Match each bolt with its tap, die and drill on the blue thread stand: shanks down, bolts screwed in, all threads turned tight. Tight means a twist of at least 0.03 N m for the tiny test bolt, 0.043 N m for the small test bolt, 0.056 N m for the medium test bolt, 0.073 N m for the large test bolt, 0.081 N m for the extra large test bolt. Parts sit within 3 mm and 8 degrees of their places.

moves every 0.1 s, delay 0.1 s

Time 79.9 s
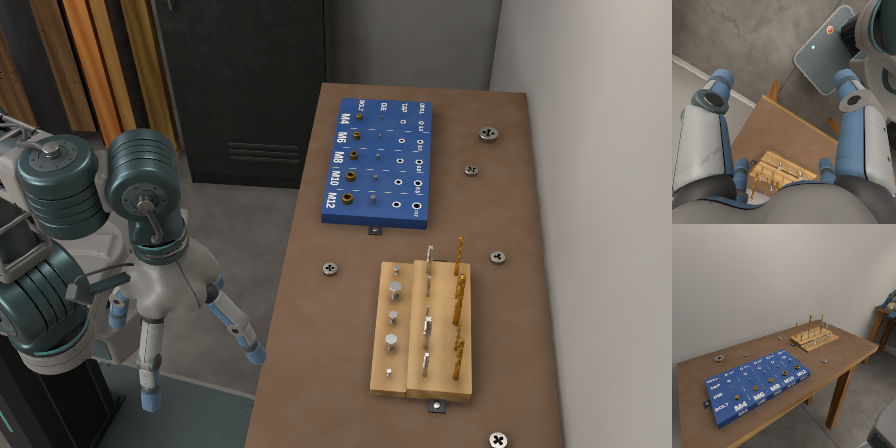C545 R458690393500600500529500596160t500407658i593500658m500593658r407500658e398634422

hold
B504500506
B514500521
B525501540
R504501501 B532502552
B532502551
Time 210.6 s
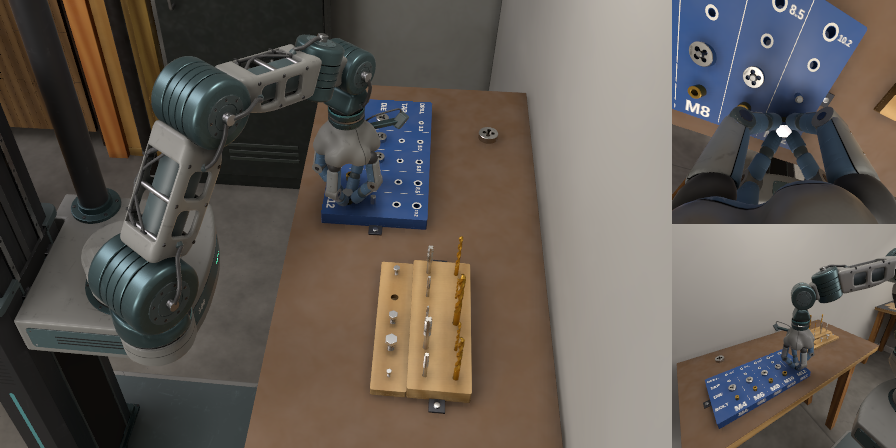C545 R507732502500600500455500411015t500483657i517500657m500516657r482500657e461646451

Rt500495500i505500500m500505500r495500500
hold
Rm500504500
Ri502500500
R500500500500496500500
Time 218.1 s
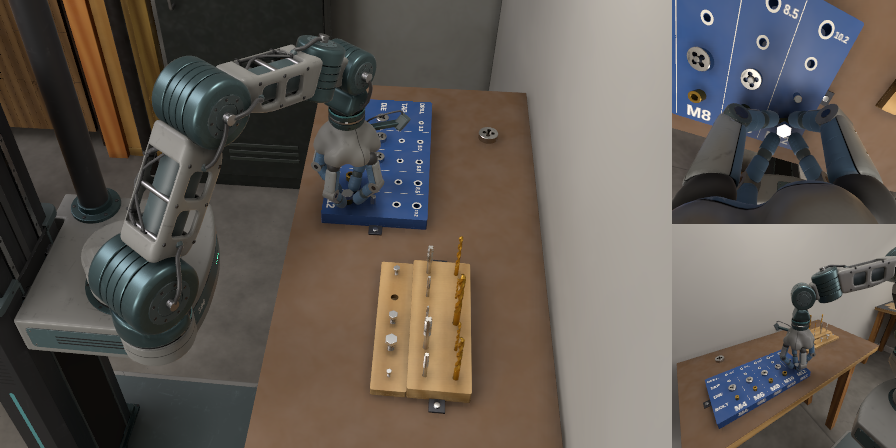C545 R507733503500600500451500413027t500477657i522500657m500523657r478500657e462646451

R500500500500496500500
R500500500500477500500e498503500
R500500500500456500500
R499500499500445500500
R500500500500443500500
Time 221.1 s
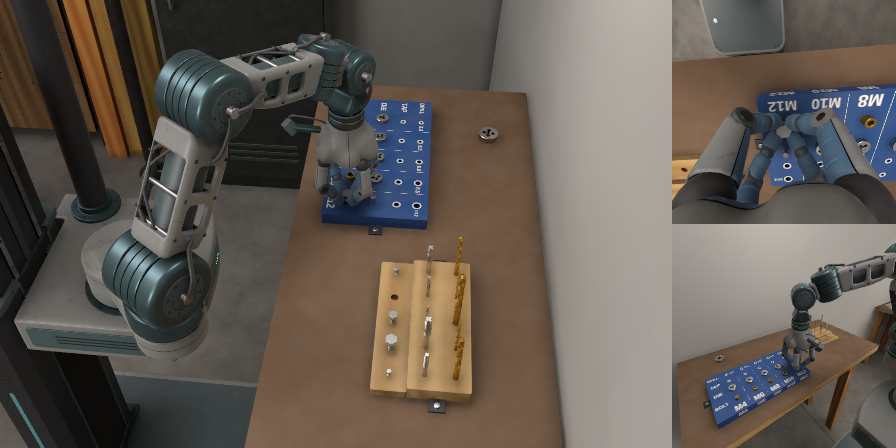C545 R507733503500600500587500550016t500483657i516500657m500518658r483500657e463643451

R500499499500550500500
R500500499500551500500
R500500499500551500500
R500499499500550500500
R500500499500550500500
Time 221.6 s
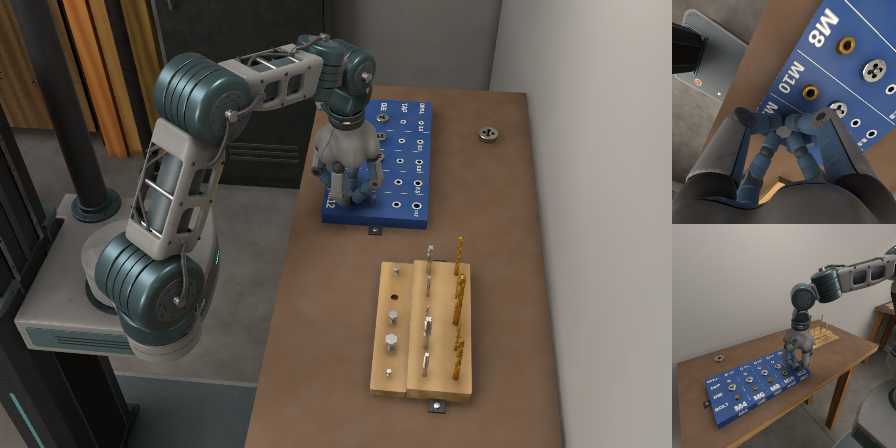C545 R507733503500600500592500461016t500483657i516500657m500518658r483500657e462644451

R500500499500551500500
R500499499500551500500
R499499499500547500500e497504500
R499500499500530500500
hold
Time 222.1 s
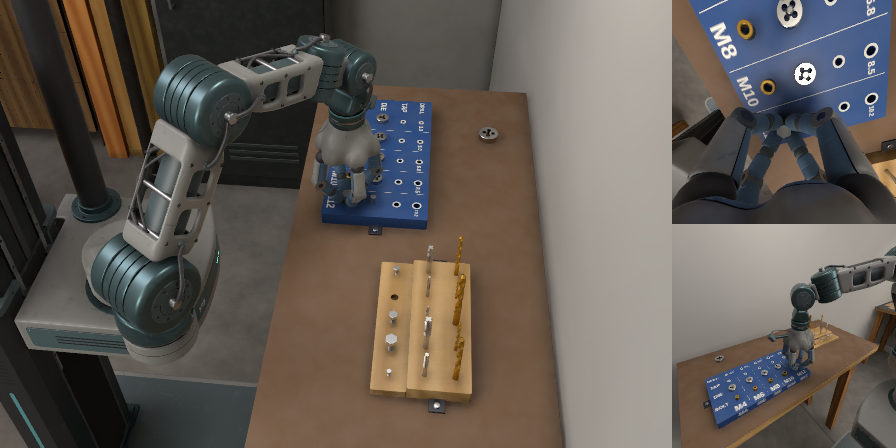C545 R507733503500600500530500405014t500484657i517500657m500517658r483500657e462645451

hold
R500500499500501500500
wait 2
Rt500509495i486499492m499485492r515499492
Rt500503499i495500498m500495498r505500498
Rt500499500i501500500m500501500r499500500
Rt500497500i503500500m500503500r497500500
Rt500495500i505500500m500505500r495500500
Rt500494500i506500500m500506500r494500500
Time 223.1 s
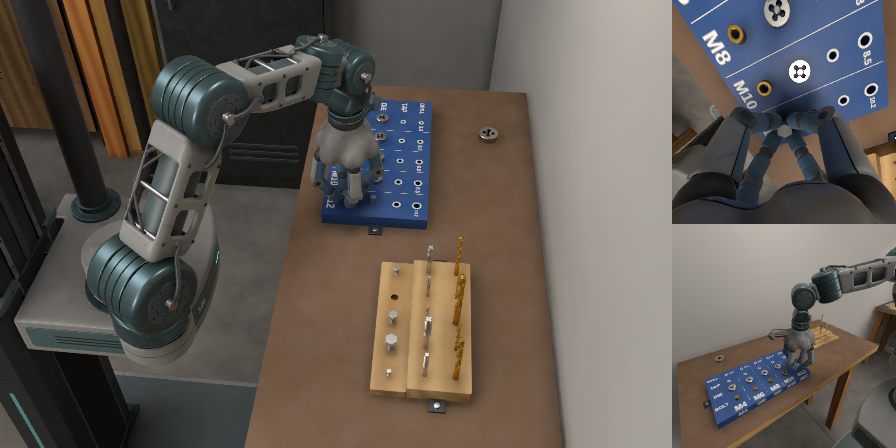C545 R507733503500600500526500403018t500482658i519500657m500519658r481500657e461646451

Rt500495500m500504500r496500500
Ri502500500
Rt500499500
Ri499500500
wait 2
R500492500
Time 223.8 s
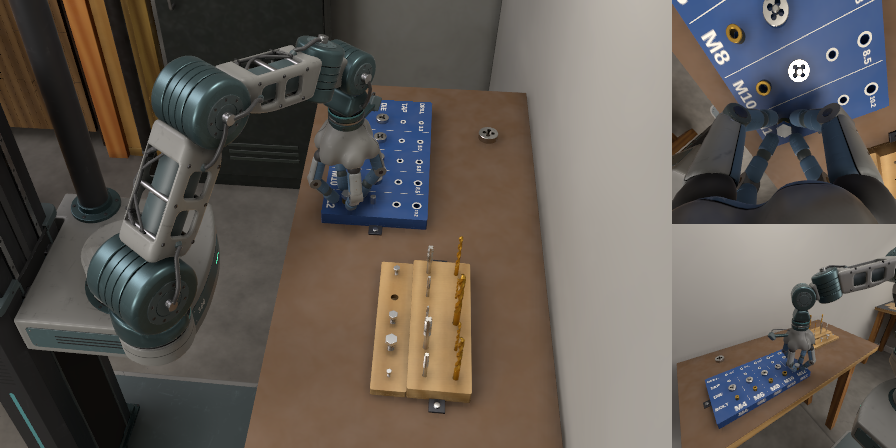C545 R507733502500600500525500403029t500476657i524500657m500524658r476500657e461646451

R501483501500499500500t500505500i495500500m500494500r505500500
R506476505500495499500
R513474509501490499500t500505500i495500500m500494500
R521480515501486498500t500505500i495500500m500495500r505500500
R527487519501483498500t500502499i496500499m500496498r504500499
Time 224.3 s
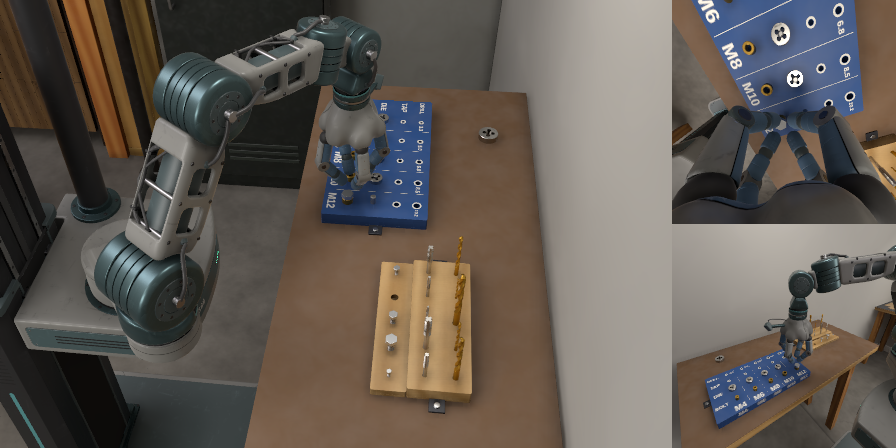C545 R511723505501600501535501406018t500481657i519500657m500518658r481500657e462644451

R528493521500482498500t500508496i487500494m500486493r513500494
R527495520500482497500t500503499i495500498m500494498r505500498
R524497518501482496500t500509496i487500493m500487493r512500493
R523498517501481496500t500513493i480500488m500480488r519500488
R523499517500481496500t500496502i504500502m500504502r496500502
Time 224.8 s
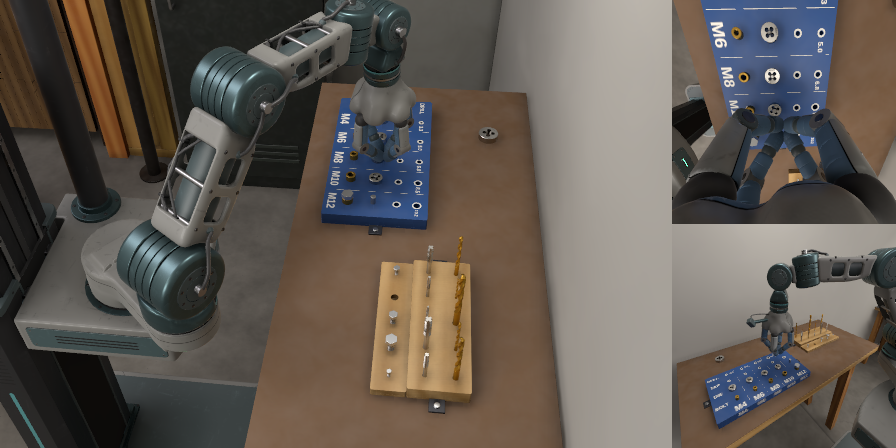C545 R525719516505600503564499423002t500489655i511500655m500510655r489500654e472648460

R522499517500482497500t500497502i502500501m500501501r498500502
R521500516500482497500r498500501
R520499514500482496500t500502499i495500498m500495498r504500498
R520500514500482496500t500499501i503500502m500503502r498500502
R520500515500482496500t500498501i503500502m500504502
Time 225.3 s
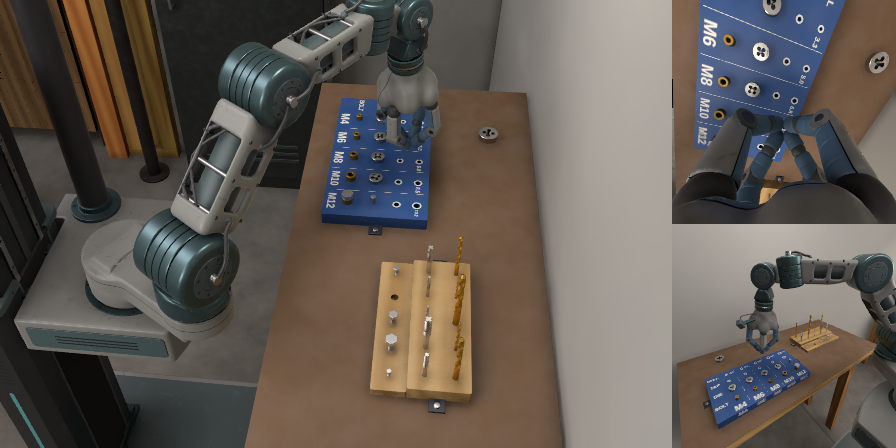C545 R536719524509599505586495449005t500487656i512500656m500511656r488500655e480651468

R520501515499482496500
R520500515499482496500
R519500515499482496500m500501500
R520500514499482495500
R520501515499481495500
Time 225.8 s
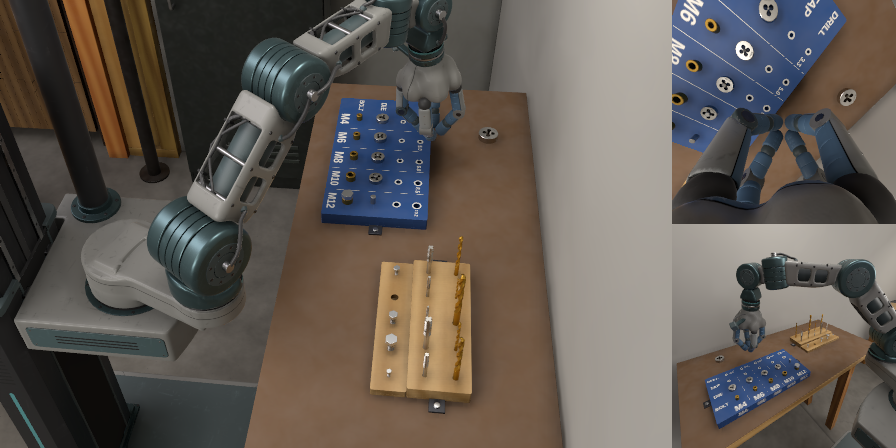C545 R546719531513599508597489476011t500485657i515500657m500515658r485500658e486655475

R520501515499481496500e512512513
R521501515499482496500
R521502515498483495500
R521502516498482495500
R522503517498482495500
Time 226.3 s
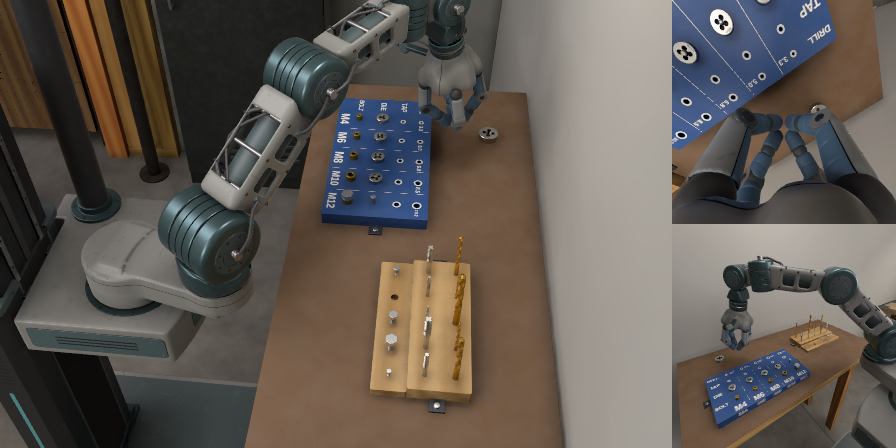C545 R558720540518598511597481513012t500485657i515500657m500515657r485500658e493660484

R524503516498482495500
R524504518498482495500
R525505519498482495500
R527507520497483495500
R527513520497484495500
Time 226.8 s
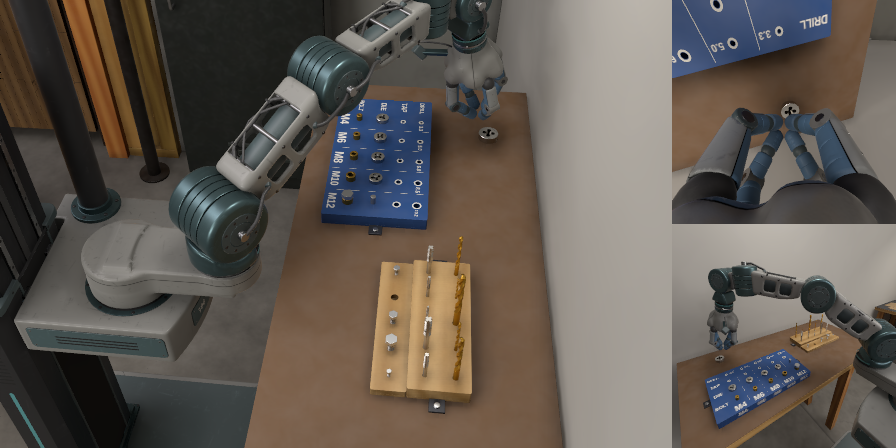C545 R571722550522597513585475545012t500485657i515500657m500515657r485500658e501666494

R523518519498486495500
R515518511499490496500
R507514504499495497500
R502508500
hold
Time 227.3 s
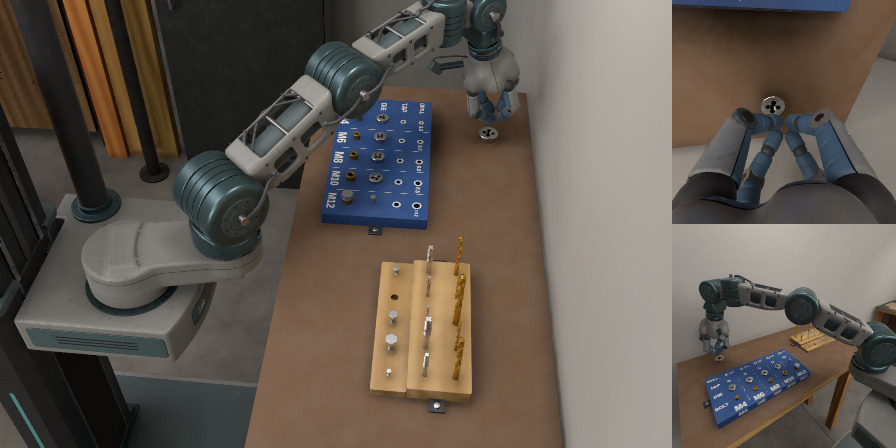C545 R579730556525596514574472561012t500485657i515500657m500515657r485500658e506674504

R500500499501500500500
hold
hold
hold
R500500500
hold
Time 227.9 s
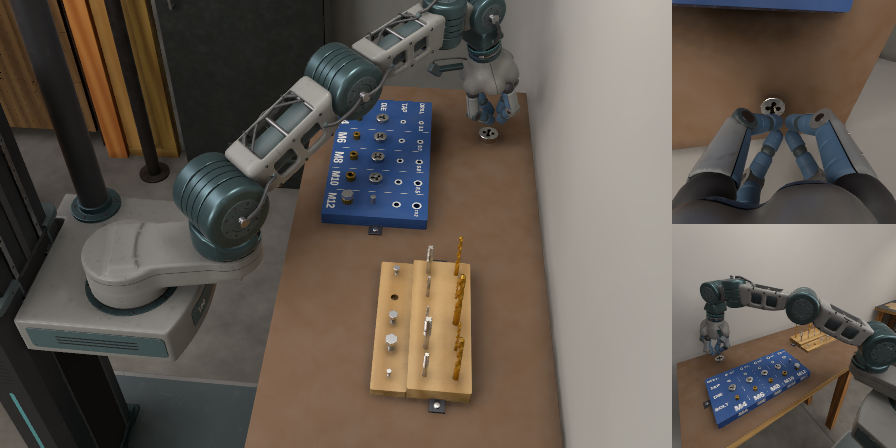C545 R579730556525596515574471561012t500485657i515500657m500515657r485500658e506674503

hold
R500501500
R500502500
R500504500
R500505500
R501505500
R501505500
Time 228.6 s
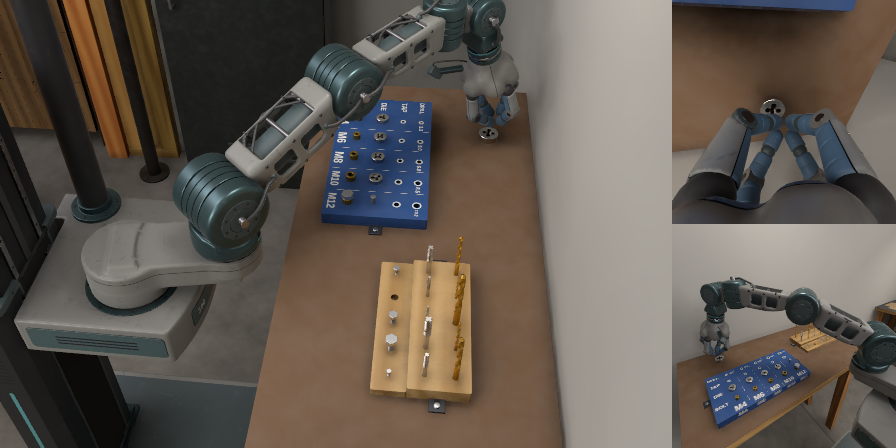C545 R579732556525596515574471561012t500485657i515500657m500515657r485500658e506675503

R500505500
R499505500
R500505500
R500506500
R500506500
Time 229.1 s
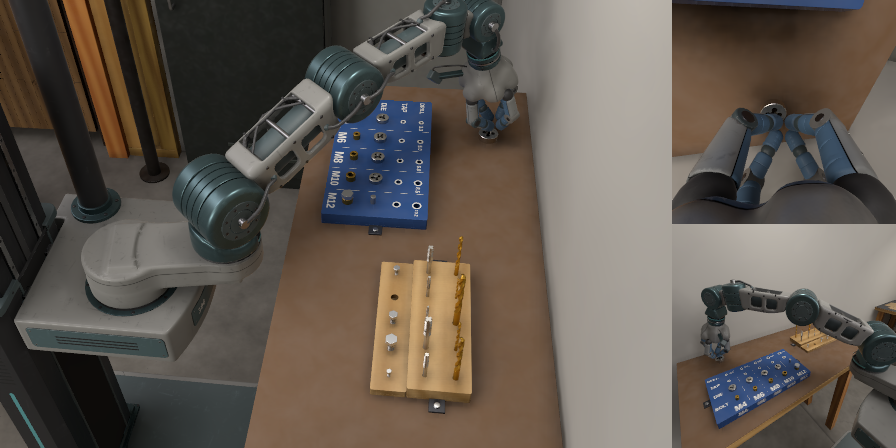C545 R579735556525596515574471561012t500485657i515500657m500515657r485500658e506675502

R500505499
R500504500
R500505500
R500500500t500499501
Rt500498502
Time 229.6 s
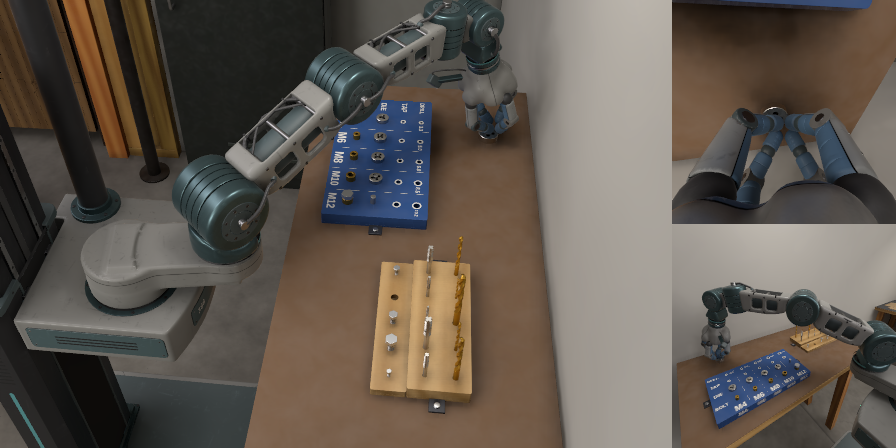C545 R579737556525596515574471561010t500486656i515500657m500515657r485500658e506676502

Rt500497502
hold
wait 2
Rt500497501
R501503500
R498504498
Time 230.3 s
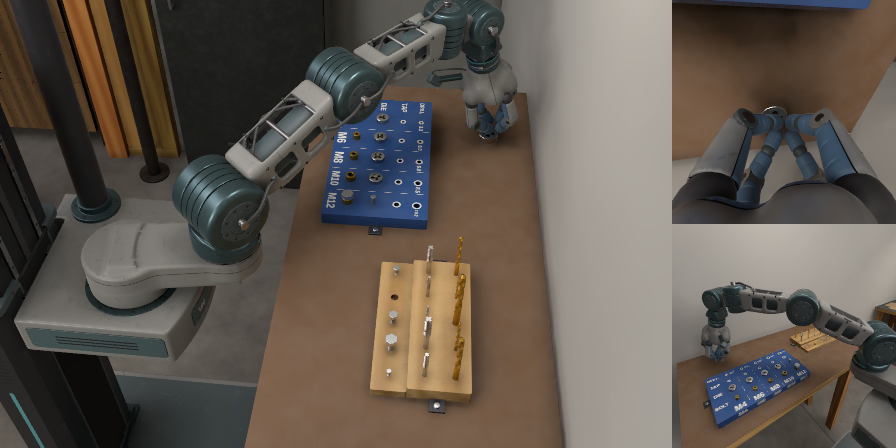C545 R579736556525596515574471561011t500485657i515500657m500515657r485500658e506676502

R493503494
R489503491t500496502
R486502488
R485502488t500494503
R485502488
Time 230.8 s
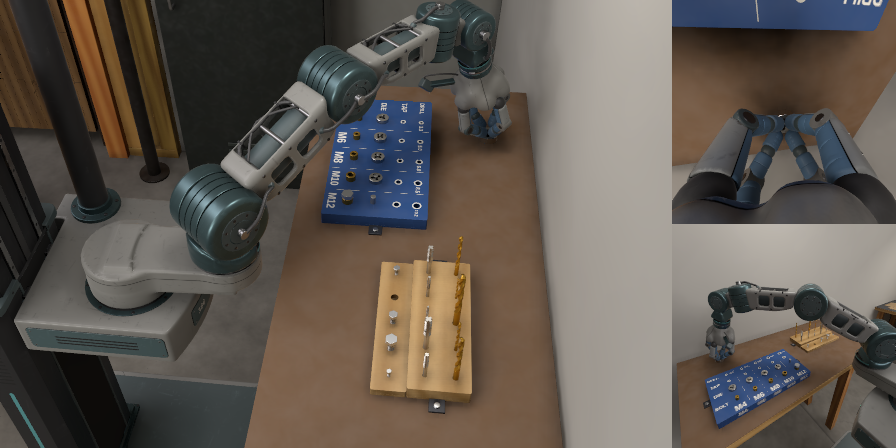C545 R575736553526595515574471561009t500487656i515500657m500515657r485500658e504672497

R485502488
R485500488t500502499
R486501488
R488502490
R492502494
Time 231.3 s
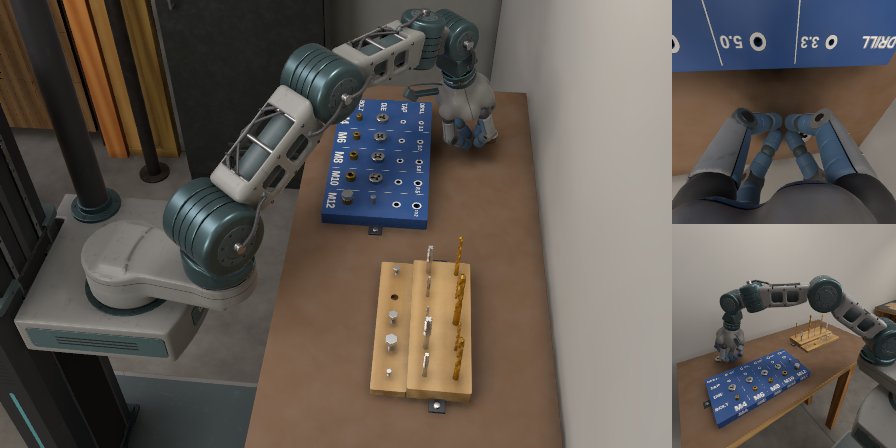C545 R567738546525596515574471561013t500483658i515500657m500515657r485500658e498666489

R496501497
hold
R500500500
hold
R500496500
R500490500
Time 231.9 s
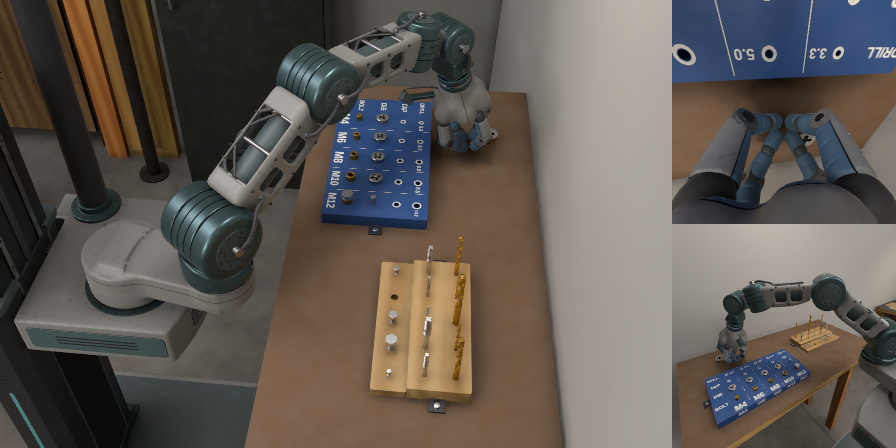C545 R566738545525596515574471561012t500484658i515500657m500515657r485500658e497664487

R500485500499500502500t500489500i512500500m500512500r488500500
R500484500497500505500t500482500i519500500m500519500r481500500
R499485499494500509500
R498487498492500512500m500510500
R496492497492500513500
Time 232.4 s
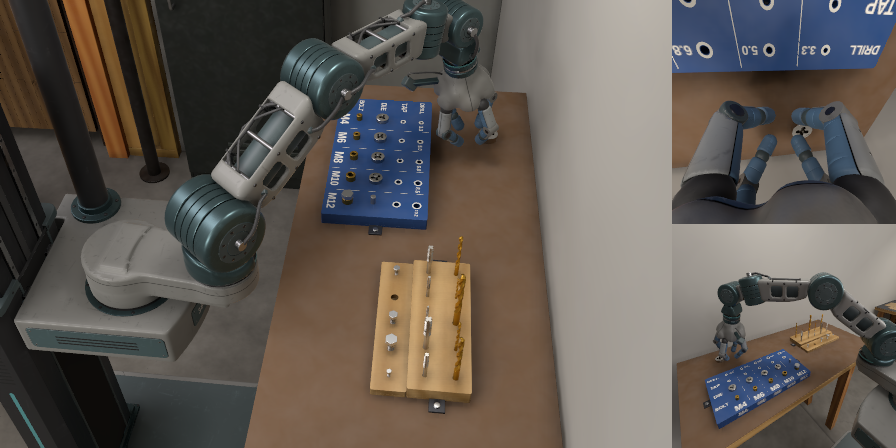C545 R565731545518598511575479562042t500469658i530500658m500530658r470500658e499664490

R496500496493500512500
R497506497495500509500
R499510499497500505500
R500508499498500502500
hold
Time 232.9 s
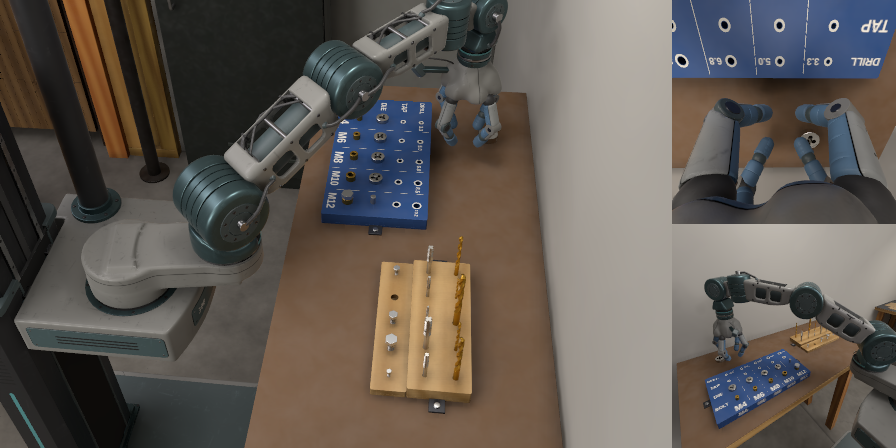C545 R563731543501600500577499563049t500466658i534500657m500534658r466500658e506671499

R500501500
hold
hold
hold
hold
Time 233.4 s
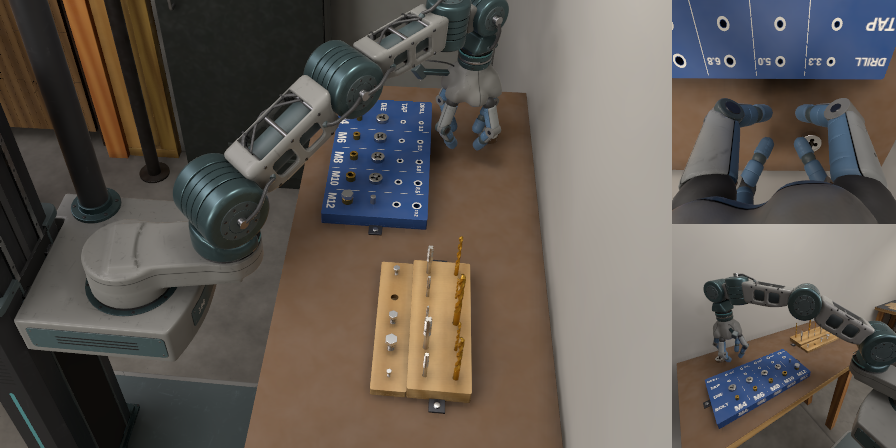C545 R563732543500600499577500564049t500466658i534500657m500534658r466500658e506671500

hold
R500493500501497499500t500506500i495500500m500494500r506500500
R502486501502494498500
R506483504503490496500t500506500i495500500r506500500
R510484509504486494500t500506500i495500500m500494500r506500500
R514489512504484493500t500506500i495500500m500495500r506500500
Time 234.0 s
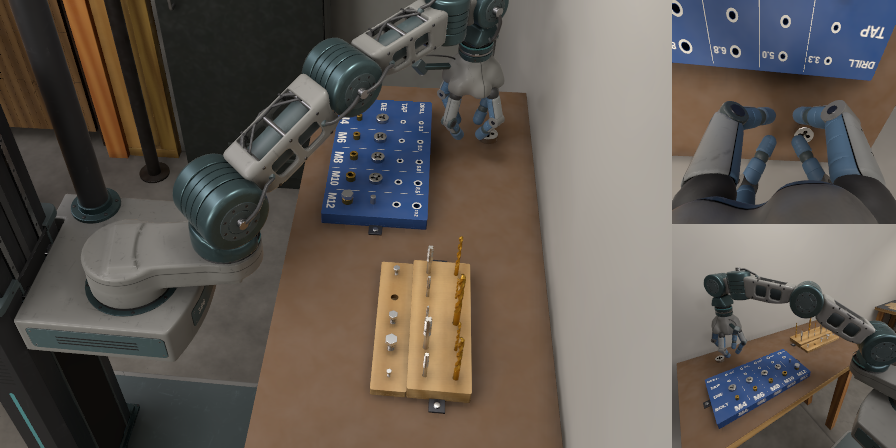C545 R565728544503600502572496570038t500472658i530500657m500529658r471500658e506670499

R515495512504483492500t500506500i495500500m500494500r506500500
R516501513504483492500t500506500i495500500m500494500r506500500
R515503511503484492500t500506500i495500500m500494500r506500500
R515504511503484492500t500506500i495500500m500494500r506500500
R515504512503484491500t500506500i495500500m500494500r506500500
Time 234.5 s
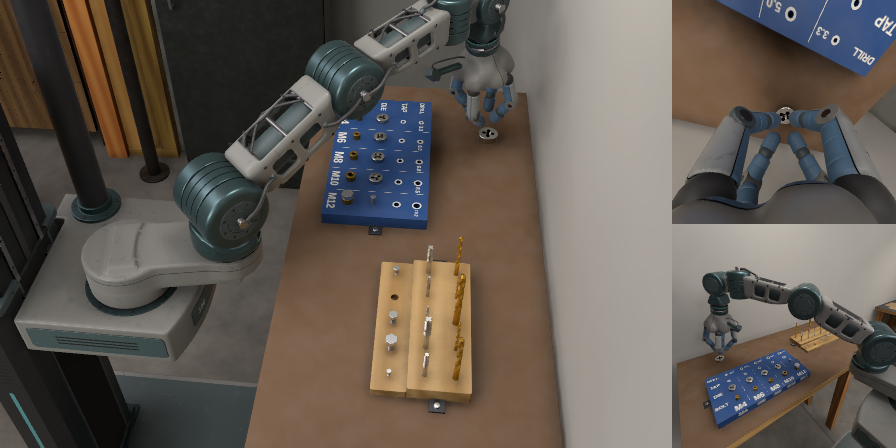C545 R573726551515598512543482588019t500482658i522500658m500520658r480500658e506671500

R516505512502484491500t500506500i495500500m500494500r506500500
R516507513502484490500t500506500i495500500m500494500r506500500
R516509514502486491500t500506500i495500500m500494500r506500500
R515511512501488492500t500506500i495500500m500494500r506500500
R511512508500492494500t500505499i495500500m500494500r507500499
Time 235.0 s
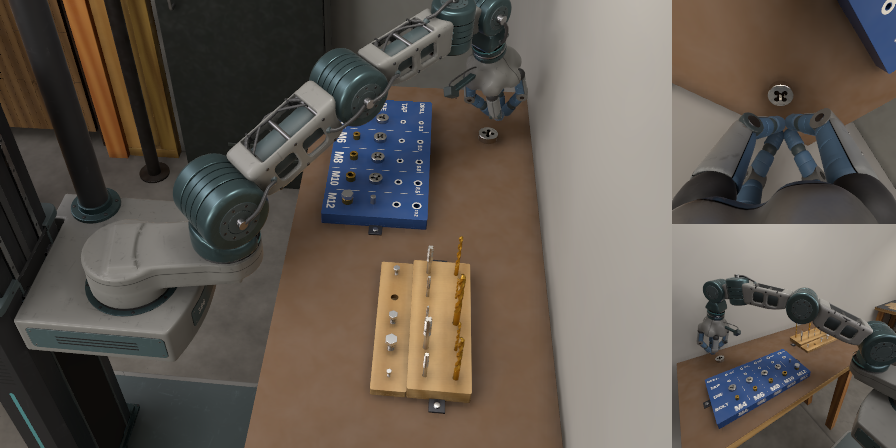C545 R582730558526594522514474596003t500490659i515500658m500512658r487500659e508675500

R504512504500495496500i494500499m500494499
R501507500i493500499
Ri493500499
Rt500505497i495500497m500493496r508500496
Rt500507497i494500496m500491496r510500495
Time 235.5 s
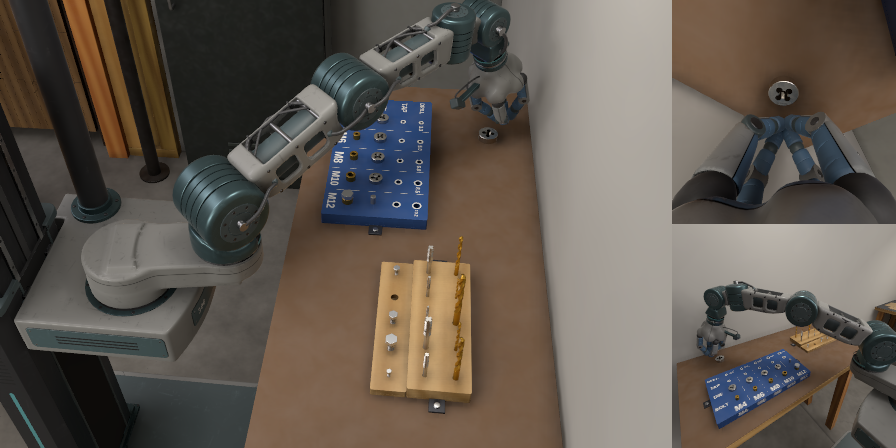C545 R584734560529593523506474596001t500490659i512500660m500510660r488500660e508677500

Rt500506497i494500496
Rt500506497i493500496m500491496r510500495
hold
Rr509500495
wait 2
R501504500t500505497
R502509500
R501512501m500492496
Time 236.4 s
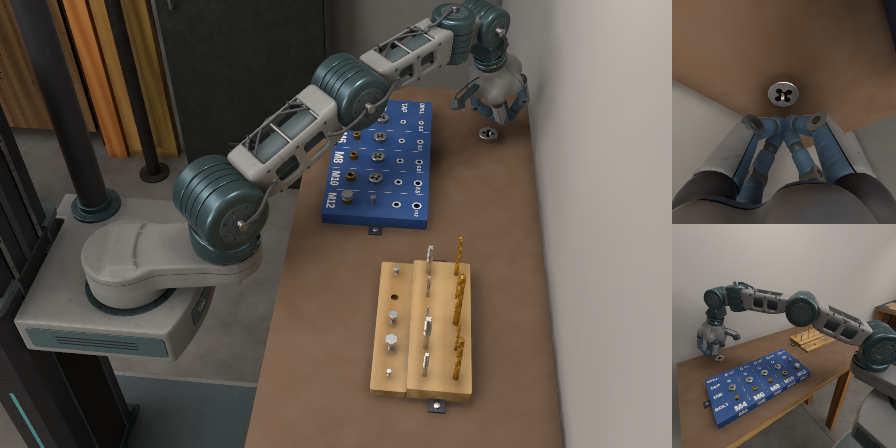C545 R584735560529593523506474596000t500491659i513500658m500509659r488500659e508677500

R500511500t500505497r508500496
R496507497
R492504493t500504497i494500497
R488501490m500493496
R487500489
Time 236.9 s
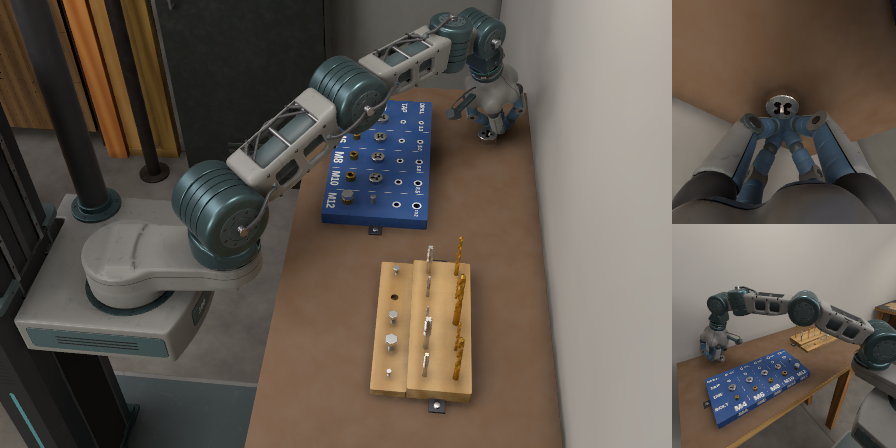C545 R582739558529593523506474596000t500491658i512500658m500509659r488500659e508677498

R487500490t500510494i486500492m500485490r516500490
R488500490t500512494i484500491m500483490r518500489
R488500490m500483490r518500490
R488500490
R487500490e491494487
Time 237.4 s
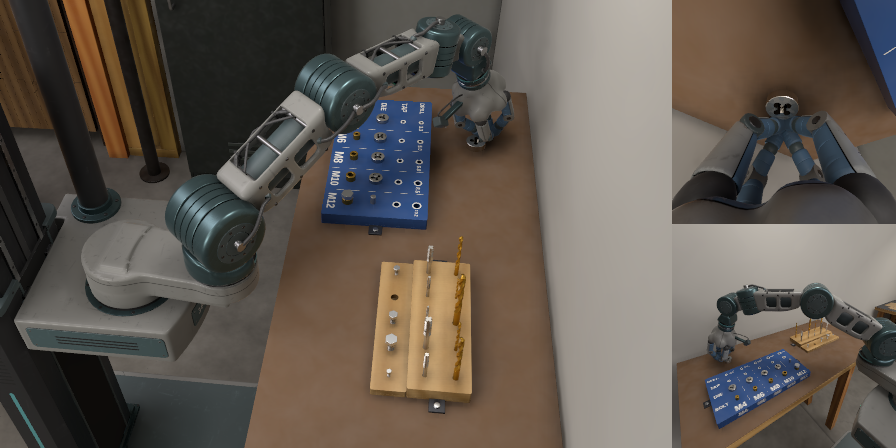C545 R576739553529593524506474596000t500492658i512500658m500509658r489500659e503672491

R487500490t500511494r519500490e492496488
R488500491
R490500493t500512494
R494500496i484500492m500483491r520500490
hold
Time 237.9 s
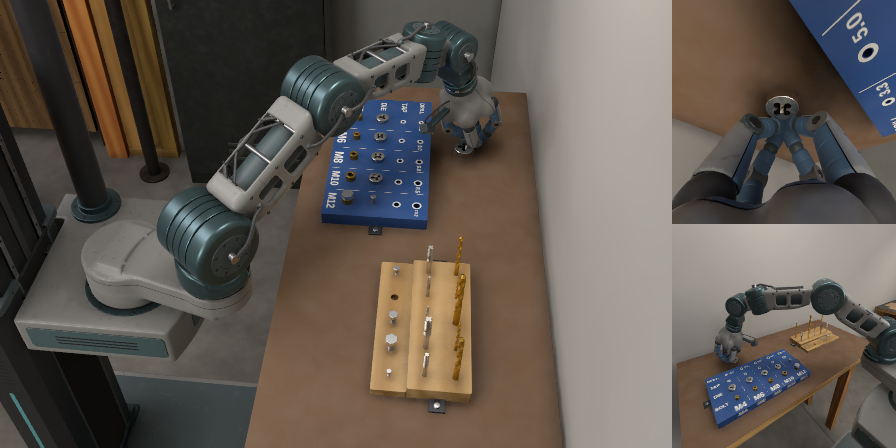C545 R570739549529593523506474596000t500492658i512500658m500509658r489500659e498668485

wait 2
Rt500513493i483500490m500481489r521500488
Rt500515492i480500488m500478487r524500486
Rt500517490i477500486m500475484r527500483
Rt500519489i474500484m500473482r530500481
Rt500520487i472500481m500470479r532500478
Rt500522486i470500479m500468477r534500476
R500499499t500517490i477500486m500475484r527500483
R500493499t500510494i486500492m500485491r517500490
R500487500t500506496i492500495m500490494r512500493
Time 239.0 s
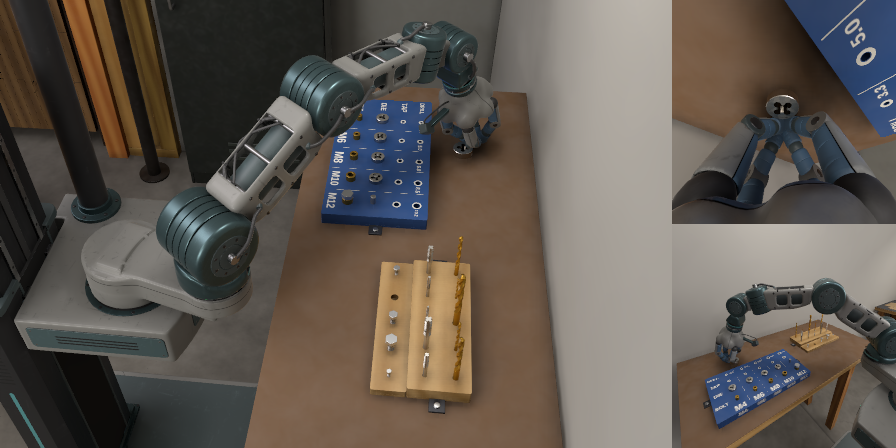C545 R570739548529593523506474596000t500492658i511500658m500508659r489500660e498668485

R500485500500501501500t500498498i500500497m500499496r503500495
R500486500499502503500t500484500i513500499m500515499r487500498
R499488498497504507500t500477500i522500500m500525499r477500499
R496489497495507510500t500477500i521500501m500524500r478500500
R494491495494509511500m500515500
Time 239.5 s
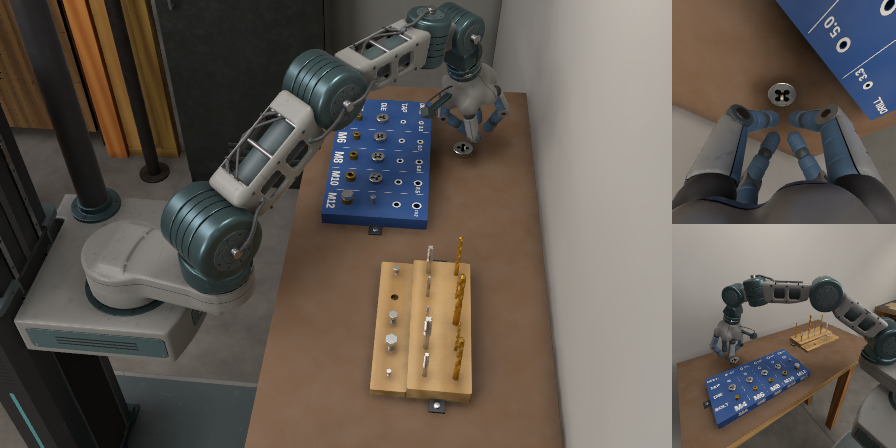C545 R569732548524595520512477597032t500474658i526500657m500525658r474500658e499666486

R492493494493509512500t500495500i505500500
R492496493492509512500r498500500
R492499494492509511500
R493503495493508509500r501500500
R496507496495506507500t500501500m500499500
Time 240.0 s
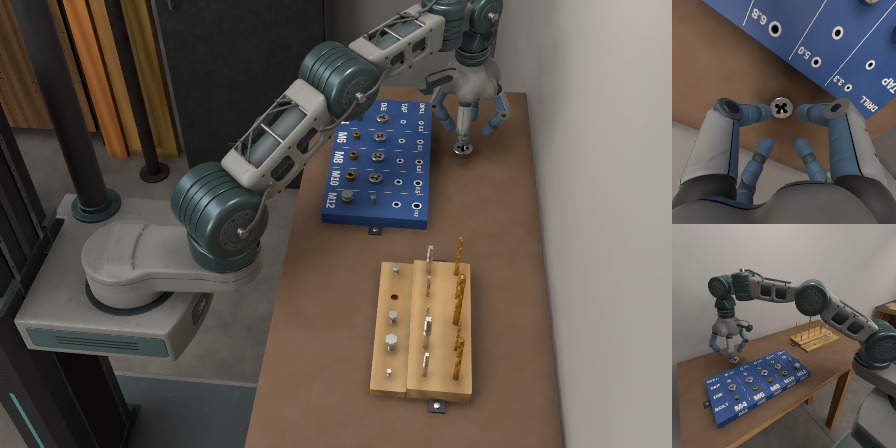C545 R564729544506600505531494595051t500465658i535500658m500535658r465500658e504669495

R498509498497503505500e506504509
R499509500498501502500e500501507
Re498499505
R500501500500500500500
hold
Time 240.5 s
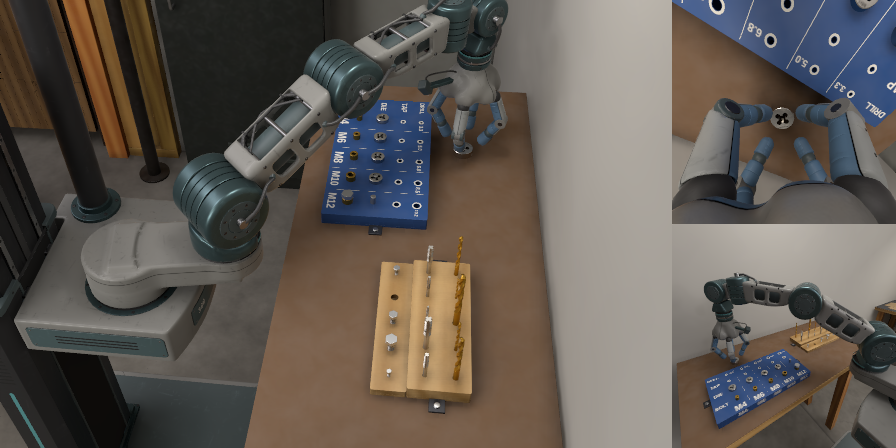C545 R563733543500600500535500594049t500466658i535500658m500534657r466500658e506671500

hold
hold
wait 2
R500501499
R500502499
R499504499
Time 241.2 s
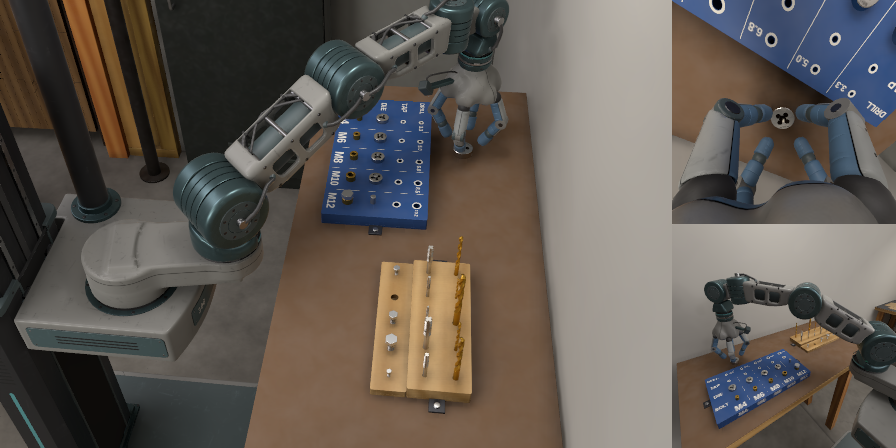C545 R564733543500600500535500594049t500466658i535500658m500534657r466500658e506671499

R499505500
R499505499
R499505499
R500505499
R500505500
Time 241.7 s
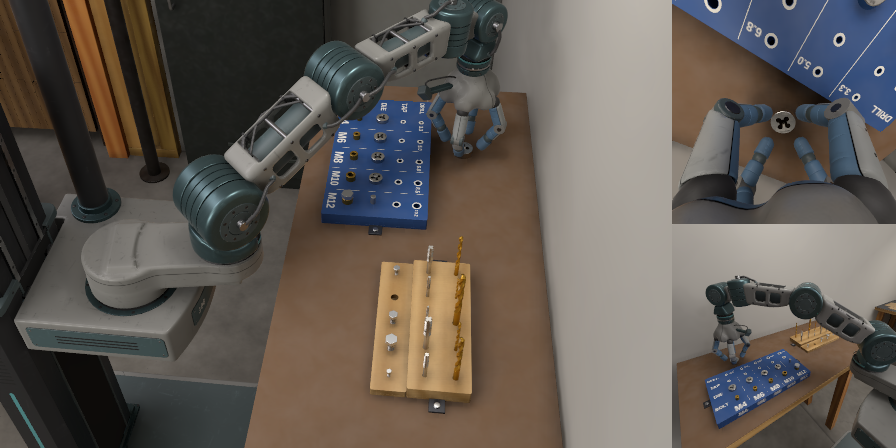C545 R563735543500600500535500594049t500466658i535500658m500534657r466500658e506671499

R500506500
R499506500
R500505500
R500505500
R500505500
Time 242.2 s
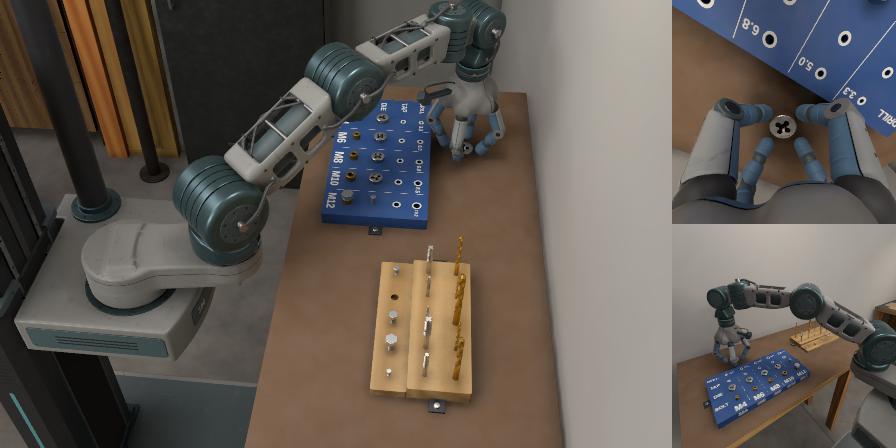C545 R563738543500600500535500594049t500466658i535500658m500534657r466500658e506671498

R500506499
R500505499
R500505500
R500500500i499500500
hold
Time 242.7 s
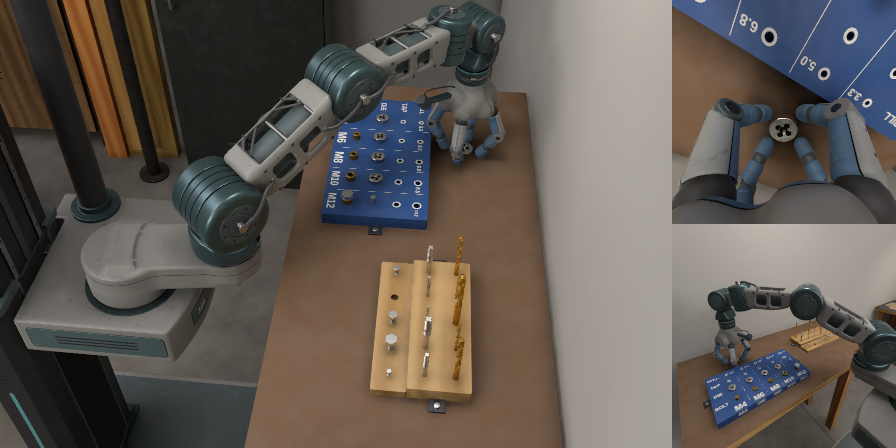C545 R563740543500600500535500594049t500466657i534500658m500534657r466500658e506672498

hold
hold
Rr500500499
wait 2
R500501500
Rt500505500i495500500m500495500r504500501
hold
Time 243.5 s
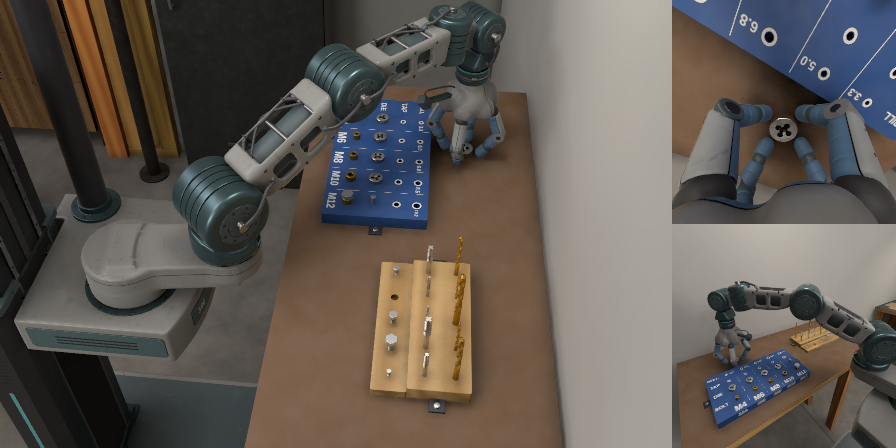C545 R563740543500600500535500594048t500466658i533500658m500534658r466500657e506672498

Rt500505500i495500500m500495500
Rt500505500i495500500m500495500r505500500
Rt500505500i495500500m500495500r506500500
Rt500505500i495500500m500495500r506500500
Rt500500499i499500500m500499500r506500500
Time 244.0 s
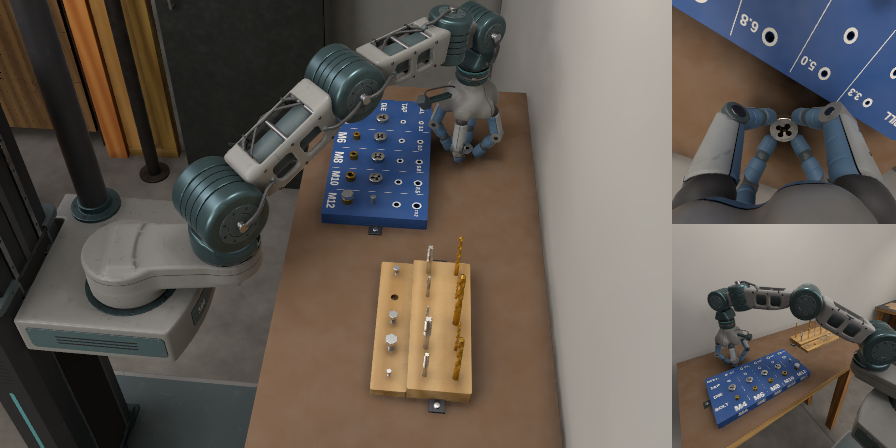C545 R563740543500600500535500594035t500473658i527500658m500527658r472500658e506672498

Rt500503498i495500498m500495498r504500498
Rt500506497i491500496m500490496r509500496
Rt500509497i487500495m500488495r511500495
Ri488500495
hold
Rt500507497
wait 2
R499493500500501500500
R497483497
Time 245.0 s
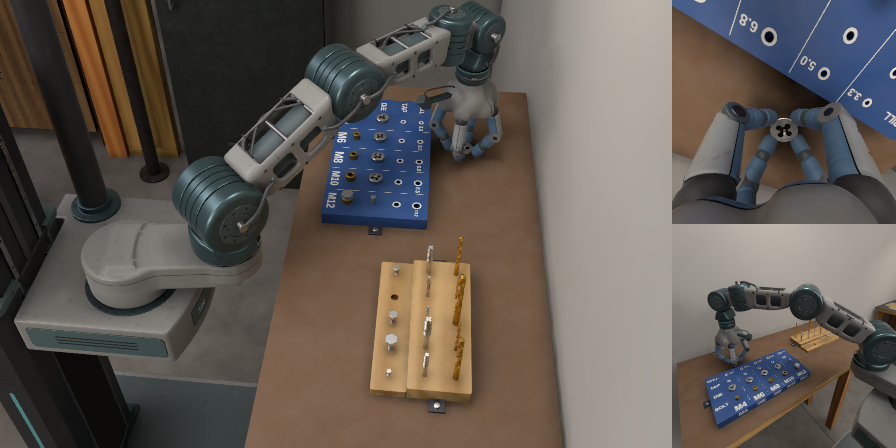C545 R563740543500600500535500594032t500475657i526500658m500526658r474500658e506672498

R487474488500503500500
R476472478500505500500
R468476469500507500500
R463483465500509501500
R460488464500510501500
